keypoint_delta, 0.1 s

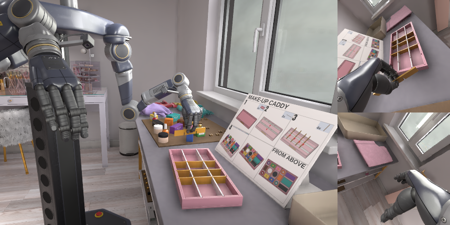R -196 130 411, 0 100 0, 68 0 -73, 96, tips 15 -12 123, 21 106 124, 4 106 125, -13 107 122, -28 104 102. L 97 301 919, 0 100 -3, -44 3 90, 0, tips 15 -40 124, 24 -54 125, 6 -55 125, -10 -42 56, -22 -42 51. Base. Camera 1143, 1 24 97, 100 -2 0

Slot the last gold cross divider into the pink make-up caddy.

R500500500 L498511443505499499498499496t501488496i499506498m500506497r500501501l500500500 B500500500
